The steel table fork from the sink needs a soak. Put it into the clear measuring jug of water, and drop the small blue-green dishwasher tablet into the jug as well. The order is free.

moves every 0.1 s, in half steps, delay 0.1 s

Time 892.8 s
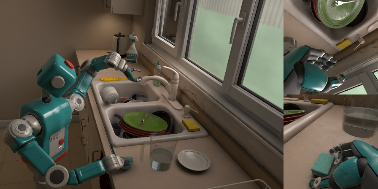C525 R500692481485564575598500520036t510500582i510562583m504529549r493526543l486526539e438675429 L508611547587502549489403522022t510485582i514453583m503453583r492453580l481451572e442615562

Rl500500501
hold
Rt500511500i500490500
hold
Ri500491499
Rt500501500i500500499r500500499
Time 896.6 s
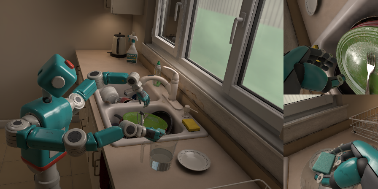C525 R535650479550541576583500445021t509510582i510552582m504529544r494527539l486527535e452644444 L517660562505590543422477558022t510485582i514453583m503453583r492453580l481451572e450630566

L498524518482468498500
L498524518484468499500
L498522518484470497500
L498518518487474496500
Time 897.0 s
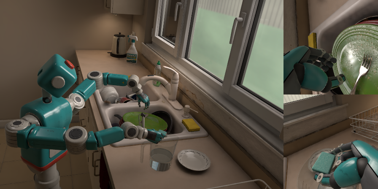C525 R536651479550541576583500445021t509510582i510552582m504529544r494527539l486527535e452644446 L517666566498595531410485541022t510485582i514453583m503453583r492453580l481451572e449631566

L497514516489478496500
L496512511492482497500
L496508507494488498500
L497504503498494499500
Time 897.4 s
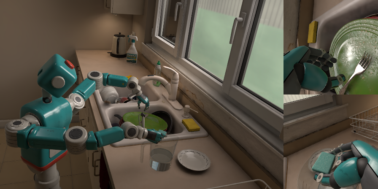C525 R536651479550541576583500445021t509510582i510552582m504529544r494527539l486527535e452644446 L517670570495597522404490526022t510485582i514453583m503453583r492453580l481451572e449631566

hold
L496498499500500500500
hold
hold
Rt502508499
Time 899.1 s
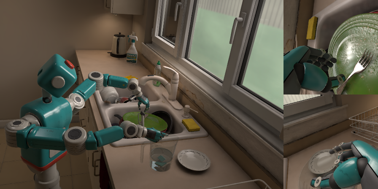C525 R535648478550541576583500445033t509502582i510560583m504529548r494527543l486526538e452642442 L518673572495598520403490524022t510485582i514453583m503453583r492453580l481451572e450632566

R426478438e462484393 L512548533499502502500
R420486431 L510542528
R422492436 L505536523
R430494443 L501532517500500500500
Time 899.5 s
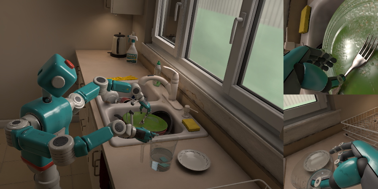C525 R522643466551541576583500444033t509502582i510560583m504529549r494527543l486526539e445639421 L522683579493598520404488525022t510485582i514453583m503453583r492453580l481451572e456639565

R440496451 L497532509
R451496458 L495532503
R465496472 L494532498
R481498487 L492528497
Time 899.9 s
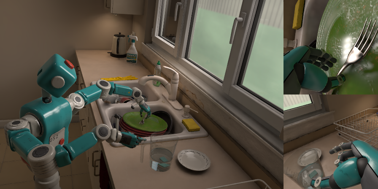C525 R510642455551541576583500445033t509502582i510560583m504529549r494527543l486526539e434639408 L522691582493598520404488525022t510485582i514453583m503453583r492453580l481451572e459642563

L494518498
L494508498
hold
hold
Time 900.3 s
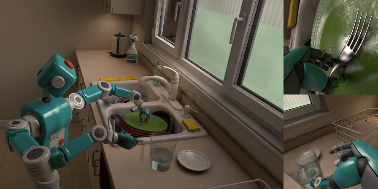C525 R508642453550541576583500445033t509502582i510560583m504529549r494527543l486526539e433639406 L522695582493598520404489524022t510485582i514454583m503453583r492453580l481451572e460643563

hold
hold
hold
R494498498
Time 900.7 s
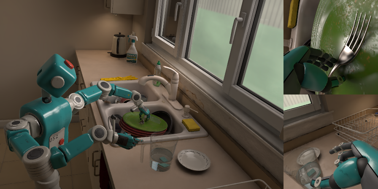C525 R508642453550541576583500445033t509502582i510560583m504529549r494527543l486526539e433639406 L522695582494598520404489524022t510485582i514453583m503453583r492453580l481451572e460643563

hold
hold
Li501500500
hold
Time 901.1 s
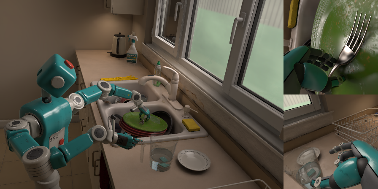C525 R508642453550541576583500445033t509502582i510560583m504529549r494527543l486526539e432639406 L522695582494598520404489524022t510485582i514453583m503453583r492453580l481451572e460643563

hold
hold
L494498498
Lt500495500i500504501m500506500r500505500l500505500
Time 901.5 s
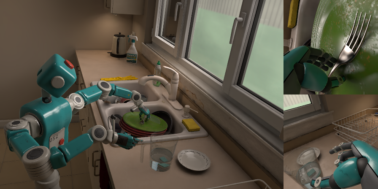C525 R508642453550541576583500445033t509502582i510560583m504529549r494527543l486526539e432639406 L522695582494598520404489524022t510485582i514453583m503453583r492453580l481451572e460643563

L497498497i500504500
Lt500495500i500506500m500506500r500505500l500505500
Lt500496500i500507499m500506499r500505500l500506500
Lt500495500i500506500m500506500r500505500l500506500
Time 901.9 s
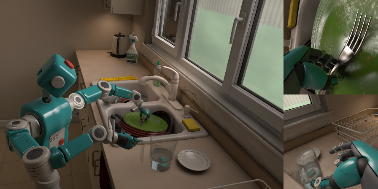C525 R508642453550541576583500445033t509502582i510560583m504529549r494527543l486526539e432639406 L522695582493598520404489524013t510480582i514456583m503459583r492457580l481456572e460643563

Lt500495500i500506500m500506500r500505500l501506500
Lt500495500i500505500m500506500r500506500l501506500
Lt500500499i500506500m500501499r500506500
Lt500495498i500503499m500502498r500507500l500506500
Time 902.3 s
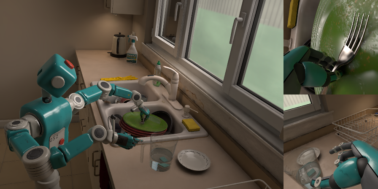C525 R508642453550541576583500445033t509502582i510560583m504529549r494527543l486526539e432639406 L522695582493598520404488525004t510477583i514463583m503464584r492463581l482463572e460643563

Lt500491497i500503498r500501499
L496496499m500502499r500502499
L496484499t500492498
L494470498r501500500
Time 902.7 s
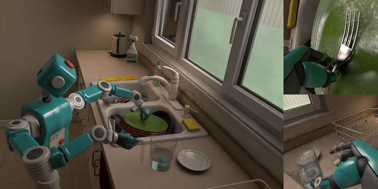C525 R508642453550541576583500445033t509502582i510560583m504529549r494527543l486526539e432639406 L522694582493598520404488525002t511476582i514464583m502465582r491466581l482469572e460643563

L492456493
L485446487r501502499
L478440478t499498499r500501499
L472438470
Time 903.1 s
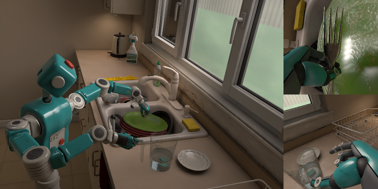C525 R508642453550541576583500445033t509502582i510560583m504529549r494527543l486526539e432639406 L521687581493598520404488525000t511473581i514465582m502466582r492466581l482469572e457639564

L470442465t500497499
L469450467
L472460470e475482504
L477468475
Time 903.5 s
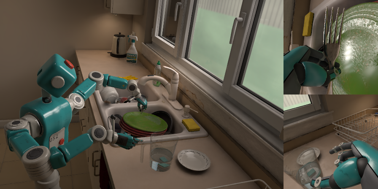C525 R508642453550541576583500445033t509502582i510560583m504529549r494527543l486526539e432639406 L516675574493598520404488524000t510472581i514465582m502466582r492467580l482469572e449631566

L486480485
hold
hold
hold
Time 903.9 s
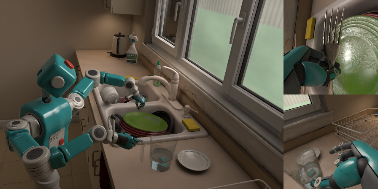C525 R508642453550541576583500445033t509502582i510560583m504529549r494527543l486526539e432639406 L513671571493598520404488524000t510472581i514465582m502466582r492467580l482469572e445629567

Rt501500500m500500501
Rt501498500i502503501m499501508
Rt501495500i504507500m499508522
Rt500492499i504508499m499527531
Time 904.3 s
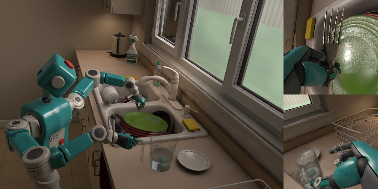C525 R508642453550541576583500445034t510501582i510561583m504528551r494527543l486526539e432639406 L513671571493598520404488525000t510472581i514465582m502466582r492467580l482469572e445629567

Rt500493499i504506499m501536525
Rm501533512
Rm501520502
hold
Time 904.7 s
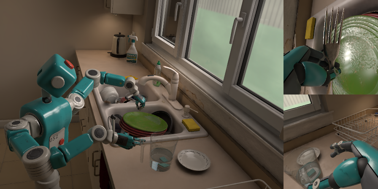C525 R508642453550541576583500445063t510493582i515569582m504561583r494527543l486526539e432639406 L513671571493598520404488525000t510472581i514465582m502466582r492467580l482469572e445629567

hold
R494498500503504503500t500514501i500486501m500488500 L494492487502510501500
R494496500508508509500 L492488474504522499500
R492496499511510512500t500512500i500488500m500488500 L490484465505530497500
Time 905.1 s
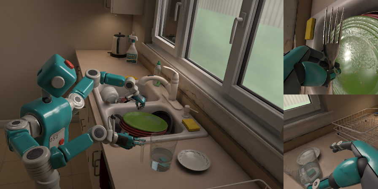C525 R508642453551540576583501444062t510495582i515566583m504567583r494527543l486526539e432639406 L513670570493598520404488527000t510472581i514465582m502466582r492467580l482469572e445629567

R492496497515510513500t500508499i500492499m500493500 L492484461505534497500
R492494499516510514500i500496500m500495500 L491482457507536498500
R492494499516512516500i500497500m500495500 L490482454507538498500
R490496499515514518500t500507500m500498500 L490482454507538498500
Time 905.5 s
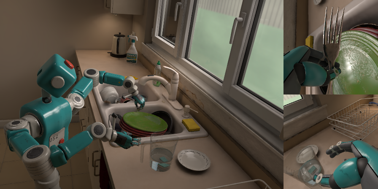C525 R507641453553538576578515439034t510509582i515552583m504554583r494527543l486526539e433638407 L512667563500597525413488548000t510472581i514465582m502466582r492467580l482469572e444628567

R490496499517514518500t500500501 L489482456507538498500
R490496499517514518500t500505499i500496499m500497499 L489482456509538499500
R491494497518512516500t500498500i500499500m500499500 L489482456507538498500
R491494497518512516500 L490484454507540498500
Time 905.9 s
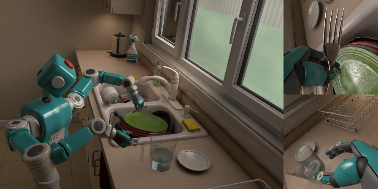C525 R506640453555536575568532434029t510512582i515551583m504552583r494527543l486526539e433637407 L511664554509595529429485569000t510472581i514465582m502466582r492467580l482469572e444628567

R490494499517514518500 L490484454507540498500
R492496499515514518500 L489482456507538498500
R492496499515512518500 L489482456507538498500
R490496499518512516500 L489482456507538498500e527518496
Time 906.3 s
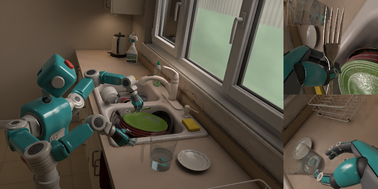C525 R505639453558534574557548433030t510511582i515550583m504551583r494527543l486526539e434635408 L509661545518593530451482585000t510472581i514465582m502466582r492467580l482469572e446629567

R490494499518514516500 L491482457507538498500
R491494497516514516500 L491482457507538498500
R491494497515514518500 L489484456507538498500
R490496499517512518500 L489484458508538496500
